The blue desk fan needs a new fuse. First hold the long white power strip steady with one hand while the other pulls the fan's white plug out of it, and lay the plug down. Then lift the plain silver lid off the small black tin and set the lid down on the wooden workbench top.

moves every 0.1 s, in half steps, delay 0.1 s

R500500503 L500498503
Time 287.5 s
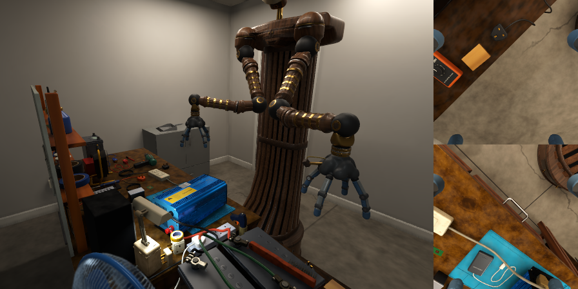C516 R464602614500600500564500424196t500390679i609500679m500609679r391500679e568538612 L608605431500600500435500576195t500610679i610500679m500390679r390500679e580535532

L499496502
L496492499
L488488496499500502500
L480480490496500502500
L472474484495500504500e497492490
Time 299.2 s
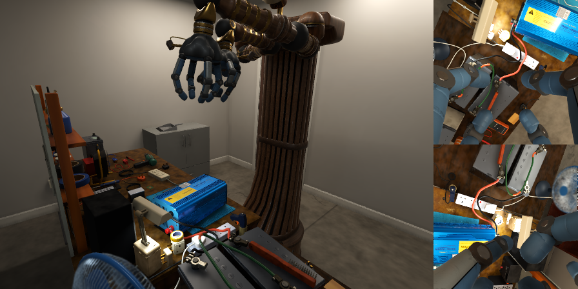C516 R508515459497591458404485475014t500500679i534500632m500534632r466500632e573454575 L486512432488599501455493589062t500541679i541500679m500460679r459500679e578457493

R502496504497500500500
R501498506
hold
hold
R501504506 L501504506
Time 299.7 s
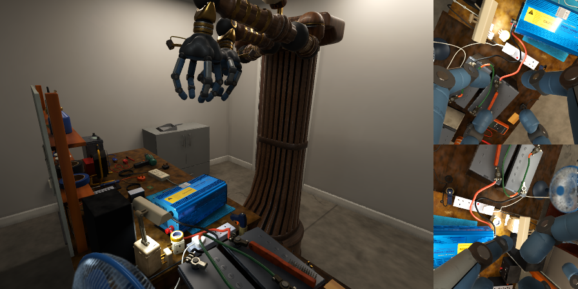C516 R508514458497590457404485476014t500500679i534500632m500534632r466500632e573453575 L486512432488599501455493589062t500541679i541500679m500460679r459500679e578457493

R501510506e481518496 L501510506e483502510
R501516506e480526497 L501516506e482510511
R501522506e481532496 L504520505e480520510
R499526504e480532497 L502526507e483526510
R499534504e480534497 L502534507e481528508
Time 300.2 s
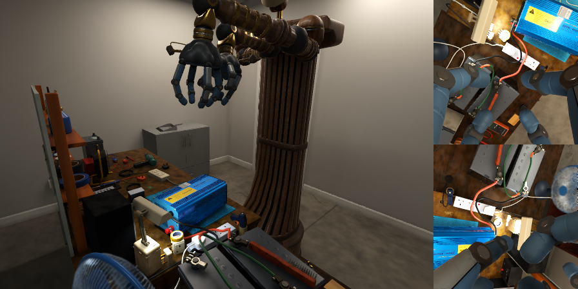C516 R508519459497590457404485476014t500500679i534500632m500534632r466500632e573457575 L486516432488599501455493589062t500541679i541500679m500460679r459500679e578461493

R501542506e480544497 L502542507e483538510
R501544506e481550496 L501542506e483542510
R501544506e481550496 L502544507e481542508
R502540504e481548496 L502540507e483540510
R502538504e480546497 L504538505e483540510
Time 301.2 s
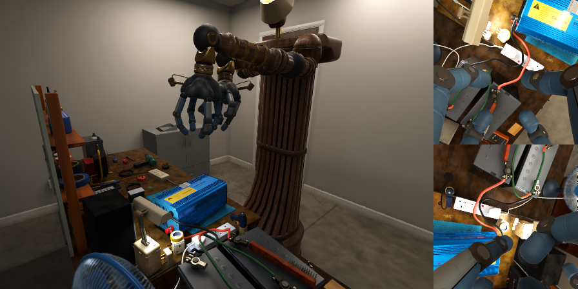C516 R508544458497590457404485476014t500500679i534500632m500534632r466500632e572481575 L486542432488599501455493589062t500541679i541500679m500460679r459500679e578484493

R501542506e482548497 L502542507e483542510
R501534506e482542497 L504534505e481536508
R501536506e481544496 L502536507e481536508
R502540504e481548496 L501540506e480542510
R500544503e481550496 L501544506e480544510
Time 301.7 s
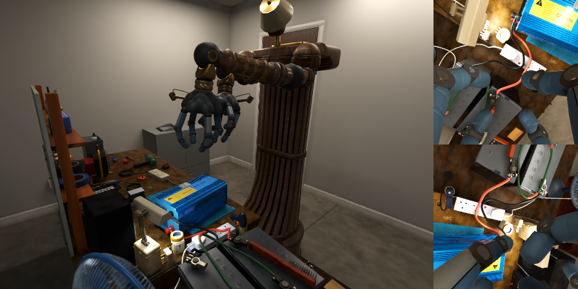C516 R508557459497590457404485476014t500500679i534500632m500534632r466500632e573495575 L486555432488599501455493589062t500541679i541500679m500460679r459500679e578498493

R499540504e481546496 L502540504e483540510
R499540504e482546497 L502540504e484540508
R501538506e482546497 L502538507e484540508
R501540506e482548497 L502540507e484542508
R502542504e482550497 L501542506e483542510
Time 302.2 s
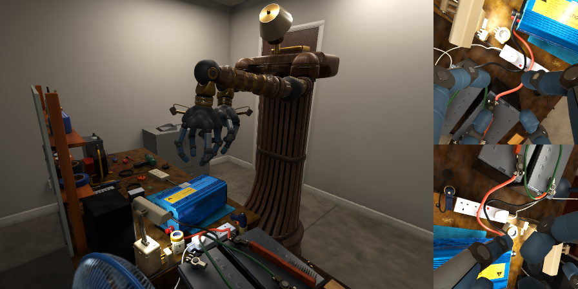C516 R508569459497590457404485476014t500500679i534500632m500534632r466500632e572507575 L486567432488599501455493589062t500541679i541500679m500460679r459500679e578510493

R500544503e482550497 L501544506e483542510
R499544504e482548497 L502542504e483542510
R499542504e482548497 L502542504e484544508
R502540504e482550497 L502542507e484544508
R501540506e482548497 L502540507e484542508
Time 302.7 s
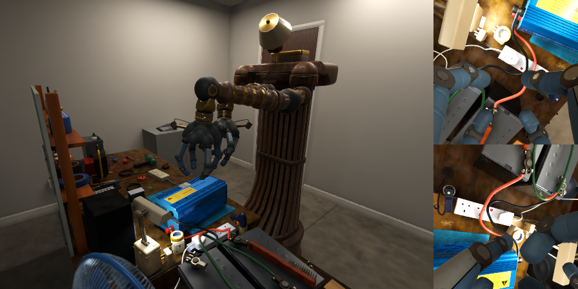C516 R508580459497590457404485476014t500500679i534500632m500534632r466500632e572517575 L486578432488599501455493589062t500541679i541500679m500460679r459500679e578520493

R501540506e482546497 L502538504e484540508
R500542503e482548497 L502542504e484542508
R500542503e482548497 L501540506e484542508
R499540504e484548498 L501540506e484542508
R499542504e484550498 L501542506e484542508
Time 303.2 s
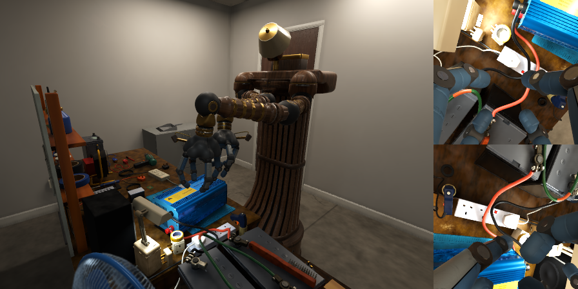C516 R508593459497590457404485476014t500500679i534500632m500534632r466500632e572529575 L486590432488599501455493589062t500541679i541500679m500460679r459500679e578533493

R502544504e484550498 L504544505e485544506
R502542504e484548498 L502542504e484544508
R500540503e484548498 L502540504e484542508
R499540504e484548498 L501540506e484542508
R499538504e484548498 L501538506e484542508
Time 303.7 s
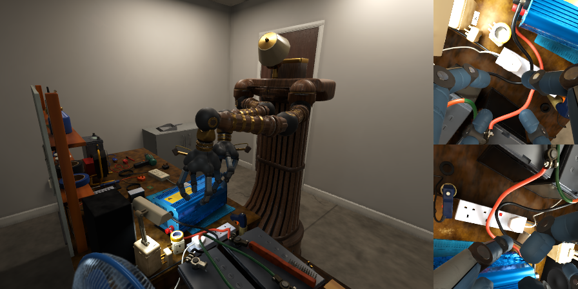C516 R508606459497590457404485476014t500500679i534500632m500534632r466500632e572544575 L486604432488599501455493589062t500541679i541500679m500460679r459500679e578547493

R502534504e484544498 L501534506e484538508
R502528504e485536496 L502526504e484532508
R500520503e482530497 L504518505e487524508
R499512504 L504514505e488512506
R499508504 L502508504e483510510
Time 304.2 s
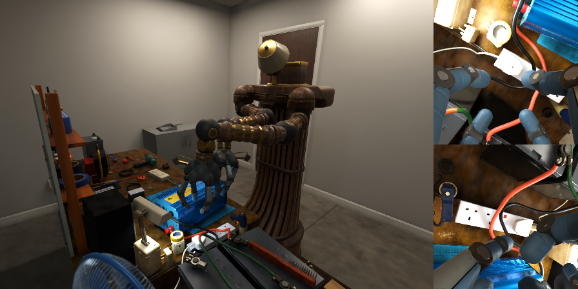C516 R508613459497590457404485476014t500500679i534500632m500534632r466500632e572552575 L486611432488599501455493589062t500541679i541500679m500460679r459500679e578555493

Le483506510
hold
hold
hold
R502500504 L501502506
R502510504e487514498 L501510506e487510508
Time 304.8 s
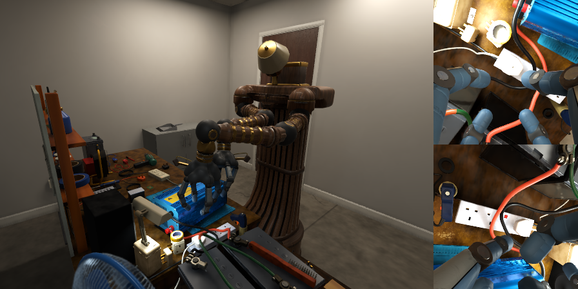C516 R508614459497590457404485476014t500500679i534500632m500534632r466500632e572553575 L486612432488599501455493589062t500541679i541500679m500460679r459500679e578556493

R499526504e485532496 L502526504e487526508
R499540504e484544498 L502540504e485538506
R500548503e485550496 L502548504e488546506
R500550503e487552498 L502548504e488548506
R500544503e487550498 L502544504e487546508
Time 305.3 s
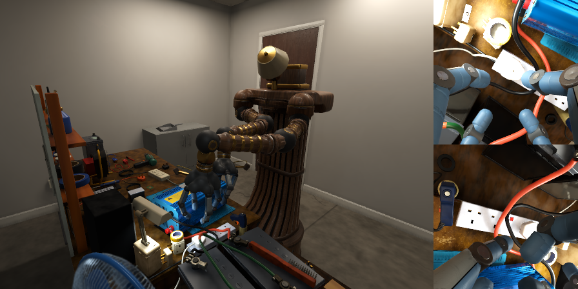C516 R508626459497590457404485476014t500500679i534500632m500534632r466500632e572564575 L486623432488599501455493589062t500541679i541500679m500460679r459500679e578567493

R502536504e487544498 L501536506e487538508
R502524504e487538498 L501524506e484530508
R499508504 L502508504
R499498504
hold
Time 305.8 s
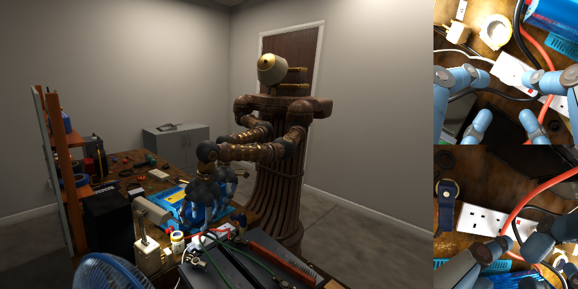C516 R508631459497590457404485476014t500500679i534500632m500534632r466500632e572571575 L486629432488599501455493589062t500541679i541500679m500460679r459500679e578574494

hold
hold
R500530497 L509518504
R499560494 L516536505
R493576492 L513550502
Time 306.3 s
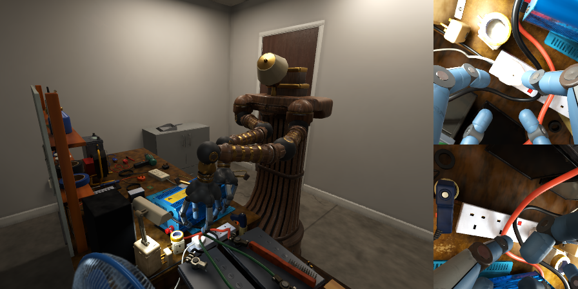C516 R508636458497590457404485476014t500500679i534500632m500534632r466500632e571572575 L487632432488599501455494589062t500541679i541500679m500460679r459500679e579575493

R489570492 L503552502
R491560496e465528496 L500544507
R494544498e473520500 L501534508
R499528502 L499524512
R500524503 L494516518
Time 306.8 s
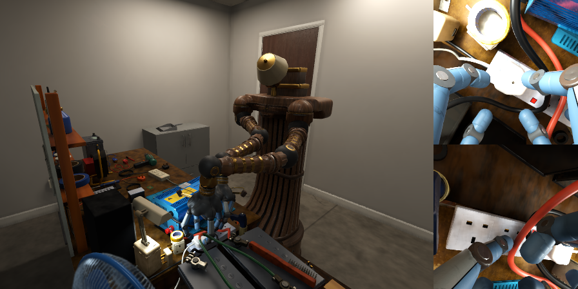C516 R506653456497590457404485476014t500500679i534500632m500534632r466500632e566581574 L487644433488599501455493589062t500541679i541500679m500460679r459500679e582583492

R500518503 L490510520
R499518504 L490506517
Rt500496502 L494506511
Lt500502501
R495514504t500493504
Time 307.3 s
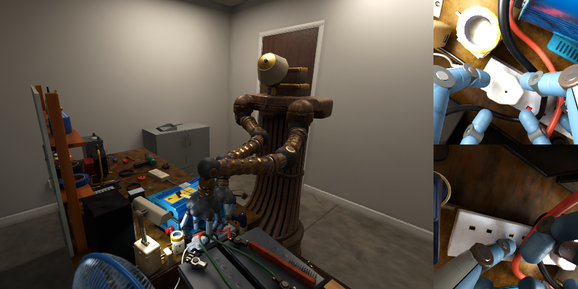C516 R507655456497590456404485476009t500505675i534500632m500534632r466500632e566583574 L486647436487599501455493589059t500538678i541500679m500460679r459500679e581586493

L499500504500500500500t500504502
R495514504 L499502504
R495520504t500492505 L498512506t500505502
R495526504t500491505 L494522508t500505502
R494530505t500490506 L496528509t500506502
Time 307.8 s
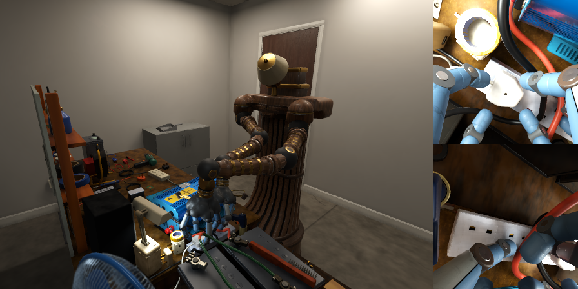C516 R507655455497590456404484476008t500507675i534500632m500534632r466500632e565583574 L485648436487599502455493589059t500538678i541500679m500460679r459500679e581587493

R494532505t500487507 L500532507e495510504
Rt500486508 L501532506t500508503
Rt500484509 L502530504t500502502i497500500m500503500r503500500
R489530504 Lt500498501i495500500m500505500r505500500
Rt500482510 L502520504t500498501i495500500m500505500r505500500
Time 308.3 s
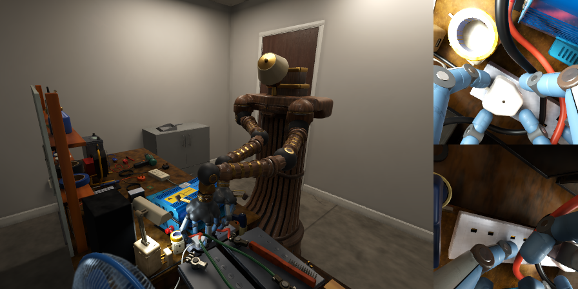C516 R507656455496589455404484476006t500508673i534500632m500534632r466500632e566584574 L485652437486599503454491588056t500536678i539500679m500461679r461500679e581588493

Rt500480511 Lt500498502i495500500m500501500r505500500
Rt500479511 Lt500499502i495500500r505500500
Rt500477512 Lt500498502i499500500r505500500
Rt500475512 Lt500497501i500500499r506500500
Rt500474513 Lt500497501r506500500
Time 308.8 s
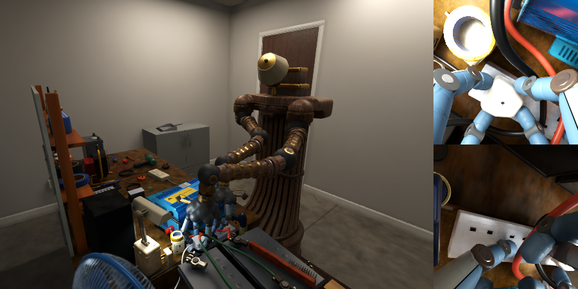C516 R507655456496589455404484476008t500507675i534500632m500534632r466500632e565584574 L485653437486599502455492589048t500529678i536500680m500462679r468500679e581588493

Rt500473512 Lt500494497i487500495m500512495r511500495
Rt500472513 L499510502t500479488i463501481m500536482r534500480
Rt500473512 Lt500466476i446501463m500553464r550500461
Rt500471513 Lt500463473i443501456m500557458r554500455
R496536505t500470513
Rt500469513
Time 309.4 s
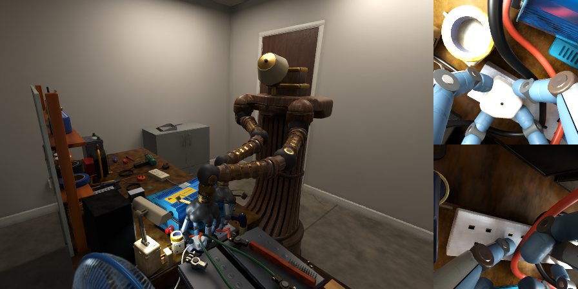C516 R506655456496589455404484476011t500504676i534500632m500534632r466500632e565584574 L485653437487599502455492589041t500525677i534499678m499464678r471501678e581589493

Rt500469513
Rt500468513
hold
Rt500468513 L499506502
Rt500467513 L499502502
L499496502
Rt500467513 L499490502
Rt500467513 L499484502
L499474502
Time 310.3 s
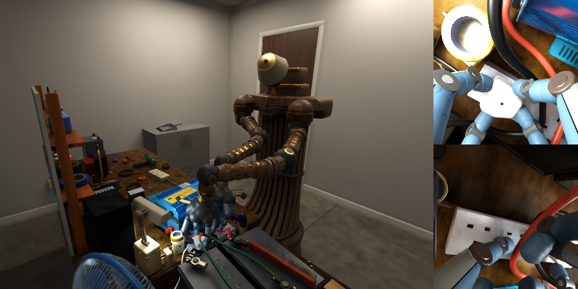C516 R506655455496589455404484476012t500502677i534500632m500534632r466500632e565583574 L485653437487599502455492589041t500525677i534499678m499464678r471500678e581589493

Rt500467513 L499466502
L496476502
Rt500468513 L496480502
L499486502
L502496501
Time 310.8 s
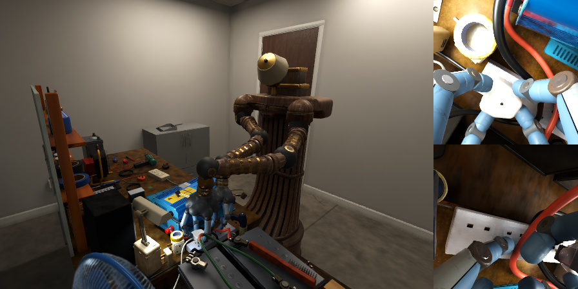C516 R506654455496589455404484476013t500502677i534500632m500534632r466500632e565583574 L485646437487599501455493589041t500525677i534498678m499464678r471500678e581586493

hold
Rt500469512
hold
Rt500470512
Rt500472512 L500500500
Rt500473513 L500502497
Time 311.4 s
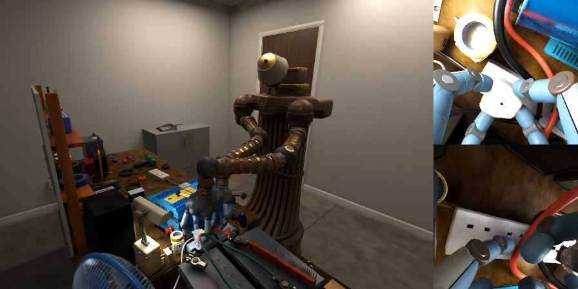C516 R506655455496589455404484476013t500502676i534500632m500534632r466500632e565583574 L485646437487599501455493589041t500525677i534498678m499464678r471500678e581585493

Rt500474512 L500502497
Rt500474512
Rt500475512
Rt500476512
R498532506t500477512 L500498500
R500514510 L500488500
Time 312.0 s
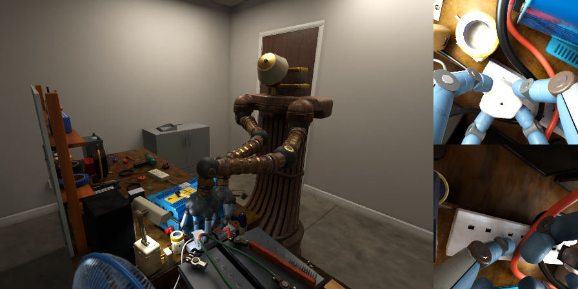C516 R506655455496589455404484476011t500504676i534500632m500534632r466500632e566584574 L485647437487599501455493589041t500525677i534498678m499464678r471500678e580585493

R504488515t500474511 L500474503
R513448522 L504462505501500498500
R520412527t500489505e530454503 L505458506
R516388529t500509497e528442503 L504458508
R513388530t500518493e519442502 L505462506e486492505
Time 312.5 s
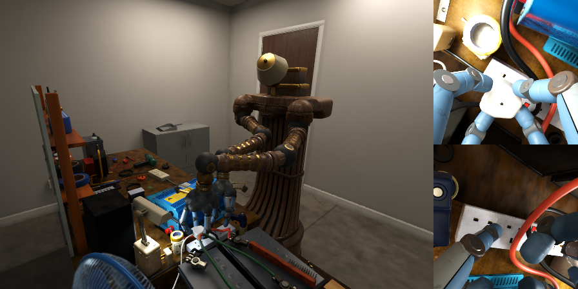C516 R508645459497590456404485476035t500480687i534500632m500534632r466500632e572578575 L485640436488599502455493589041t500525677i534498678m499464678r471500678e580581493

R499398534t500516493e510448503 L504468505e490482503
R482402541e500452500 L504466505
R456422552503498500500e486462499 L506464509501500498500
R433448560504496501500e468472496 L511470516
R414472561508494503500e449480492 L512472517
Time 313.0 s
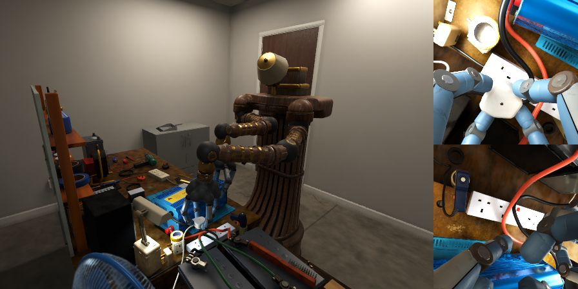C516 R505618469497590456404485475015t500499679i534500632m500534632r466500632e578563576 L486631437489599503455493589041t500525677i534498678m499464678r471500678e581576492

R410484560509492504500 L519474522
R414492558509492504500 L532476541
R419494554509492504500 L548480563503500500500
R419496554509492504500e436498492 L561486576504500498500e571528476
R414496558509492504500e432496494 L565494584e576524479
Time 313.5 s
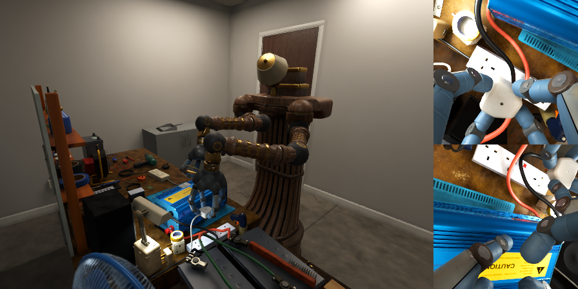C516 R481614484497593463407483467015t500499679i534500632m500534632r466500632e566560575 L493624446489599502455493589041t500525677i534498678m499464678r471500678e594579487

R410494560509492504500e428500496 L565500586504500498500e579510482
R408496559509492504500e424502498 L565502589505500496500e578486483
R408496559509492504500e423502500 L567502588e574484485
R410494560509490504500e423504502 L567500588505502496500e567496490
R411494558508490506500e421504506 L565508586e564486498
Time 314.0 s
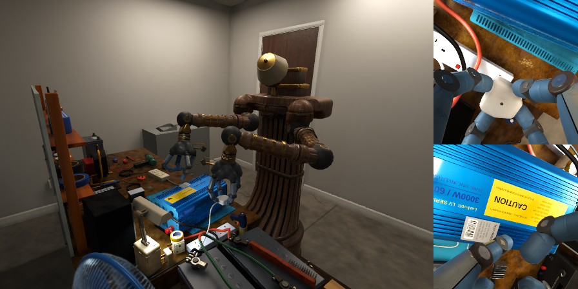C516 R456614500495596471411483458015t500499679i534500632m500534632r466500632e549559574 L511624469490599503454493589041t500525677i534498678m500464678r471500678e618580482

R408496559510492507500e421504508 L565518584505500496500e558494499
R410496560511492506500e419504512 L556540572506500495500e547524500
R411496558509492504500e416504515 L542570557e532548504
R410496557509492504500e417506518 L524592538505500496500e519558504
R410496557508492506500e416506522 L513600520e513564510
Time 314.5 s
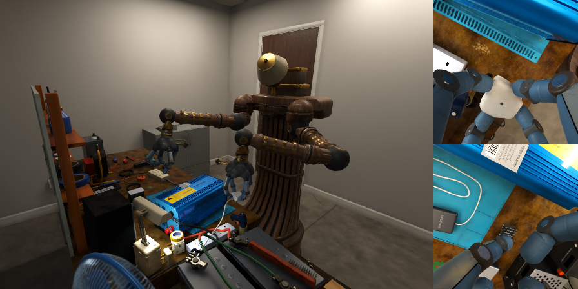C516 R431613516493598479416483449015t500499679i534500632m500534632r466500632e529559576 L527634490493600506455491589041t500525677i534498678m500464678r471500678e634583482

R410496560508490506500e415504526 L506592512504500498500e503554510
R412496561508490506500e416504529 L504576508504500498500
R412494561508492506500e412502534 L504554505
R411494558509492504500e406502545 L504538505
R424496551506492505500 L502522504
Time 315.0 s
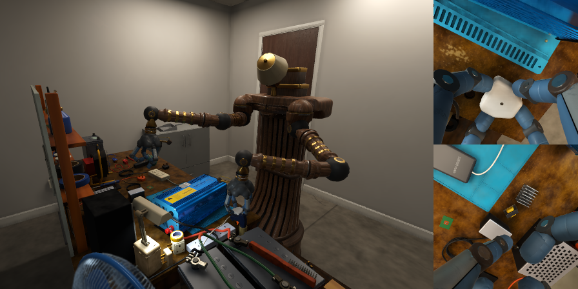C516 R405612531490599487422484440015t500499679i534500632m500534632r466500632e507559583 L529657493494599509454490588041t500525677i534498678m500464678r471500678e637596484

R446498539505494504500 L500508503
R470498523 Lt500470479i450502465m501550466r547499464
R490498510 Lt500492493i475502486m501525486r521499486
Lt500518501i506501499m501495499r489499499
Lt500525502i517501501m500485501r478499501
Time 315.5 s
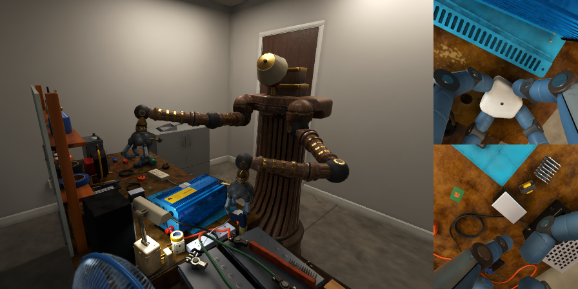C516 R392612539488599491425486436015t500499679i534500632m500534632r466500632e494559590 L529660493494599508454490588042t500526677i534499678m500465678r471501678e637597484

Lt500526503i519499501m500481502r475497502
Lt500513502i520499502m500485502r483499502
Lt500502501i507499501m500493501r495500501
Lt500498500i499500500m500496501
R500498503
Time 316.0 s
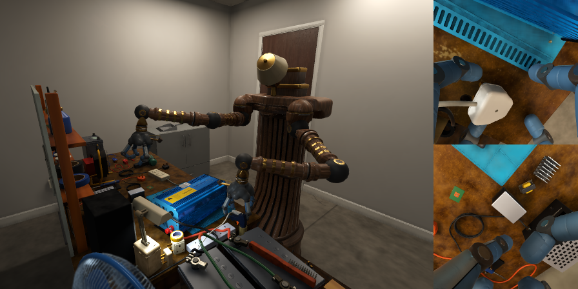C516 R392612539488599491425485436015t500499679i534500632m500534632r466500632e495559590 L529660493495599509454490588084t500553679i555500679m500450678r447500679e637597484

Lm500497501
hold
Lm501496501
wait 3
R502498507
Lm500497502
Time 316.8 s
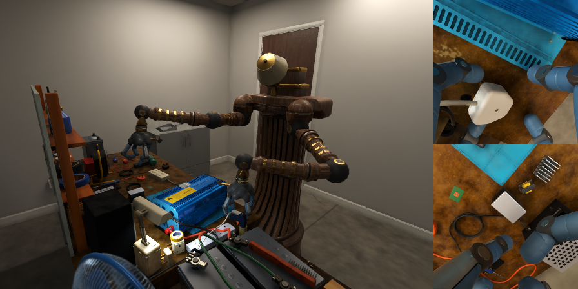C516 R392612539488599491425485436015t500499679i534500632m500534632r466500632e494559590 L529660493495599509454490588082t500551679i551500679m500449678r449500679e637597484

hold
hold
hold
Rt500499500i501500501m500501501r500500501
Rt500481507i506500515m500506515r495500515
Rt500444513i527500539m500527539r473500539
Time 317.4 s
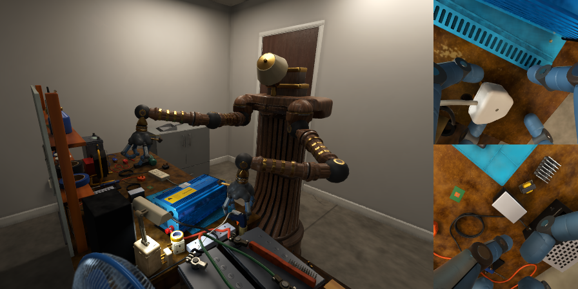C516 R392612540488599491425485436021t500495681i535500636m500535636r465500636e495559589 L529660493495599509454490588082t500551679i551500679m500449679r449500679e637597484

Rt500418506i558500544m500558544r442500544
Rt500421495i563500529m500563529r437500529 Lm500497501
Rt500444487
Ri524500499m500524498r476500499
Rm500510498 Lm500497500
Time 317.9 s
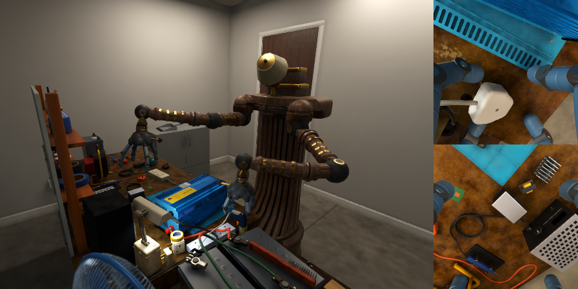C516 R392612540488599491425485436186t500397682i602500680m500602680r398500680e495559589 L529660493495600508454490588082t500551679i551500679m500449679r449500679e637597484

hold
Rt500499500r499500500
L500500503
R500500503t500510500i496500500m500496500r504500500 L500498500
R499506502t500513500i490500500m500490500r510500500 L500498493
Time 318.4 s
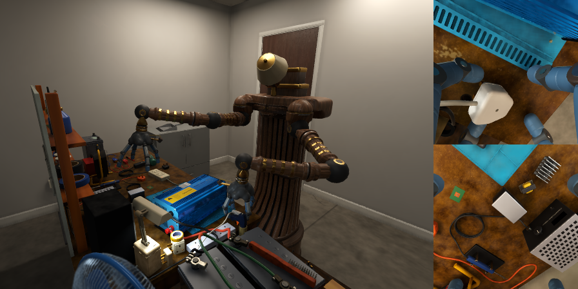C516 R392612540488599491425485436196t500393679i609500679m500608679r391500679e495559589 L529660493495599509454490588083t500551679i551500679m500449679r449500679e637597484

R497512500t500511500i488500500m500488500r512500500 L501494486m501498501
R496518499t500507500i489500500m500489500r511500500 L501484488
R494522498t500505500i489500500m500489500r511500500 L500476493m500501500
R494524498t500504500i489500500m500488500r511500500 L500468500
R494524498497500500500t500505500i489500500m500488500r511500500 L499460504m499502499
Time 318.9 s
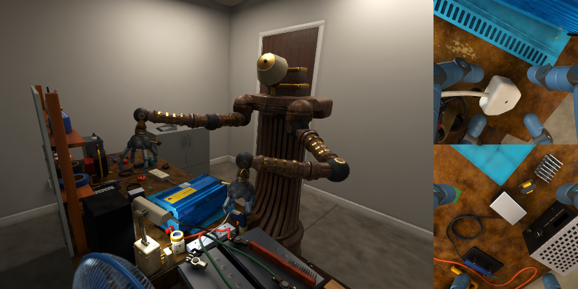C516 R391616538488599491425485436165t500407679i592500679m500592679r408500679e493561590 L529656489494599509454489588084t500551679i551500679m500447679r449500679e637596484

R494524498t500506500i489500500m500488500r511500500 L500450510
R495524496t500507500i489500500m500488500r511500500 L502438511m500501500e488464493
R495524496t500508500i488500500m500488500r511500500 L500424507e486454492
R494524498t500509500i488500500m500488500r511500500 L499412504e488452493
R494524498t500509500i488500500m500488500r512500500 L500404503e482450494
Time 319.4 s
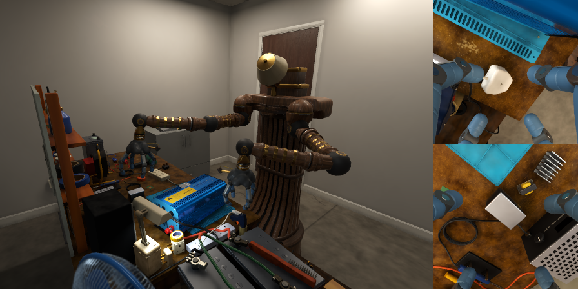C516 R389624537488599491425485436136t500417679i575500679m500573679r425500679e490565592 L529639491494599509454490588083t500551679i551500679m500449679r449500679e636587482

R495522496t500509500i488500500m500488500r512500500 L502400497e486448495
R494522498t500509500i488500500m500490500r512500500 L508404486
R496522499499500502500t500510500i495500500m500495500r505500500e479508514 L514412471e506416499
R496524499t500512500i495500500m500496500r505500500e480512513 L524426448e518418503
R495522496t500512500 L533442432e521428506
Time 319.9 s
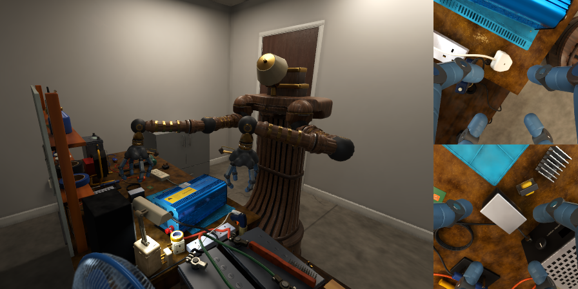C516 R387631535488599490425484436107t500432679i560500679m500559679r439500679e487567594 L531614485495599508454490588083t500551679i551500679m500449679r449500679e636570481

R494524498t500506499i487500498m500488498r513500498 L539468422e525448506
R497524498497498500500t500501500i499500500m500499500r501500500 L535484424e519478504
R496516499t500502500r499500500 L528492439e507500500
R500510500 L520498460e498504499
L510498483e496502499
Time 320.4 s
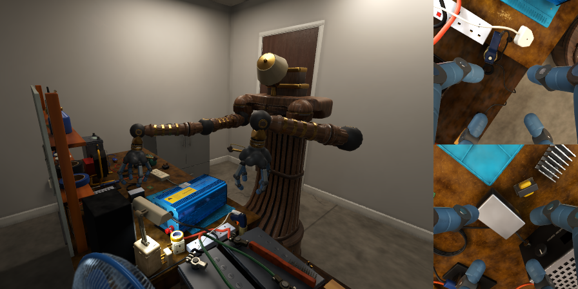C516 R385636533487599489425484436095t500441679i556500679m500556679r444500679e483571597 L540607466494599510454489588083t500551679i551500679m500449679r449500679e644559483

R502500507 Le491502498
L499498504
hold
hold
R502498504
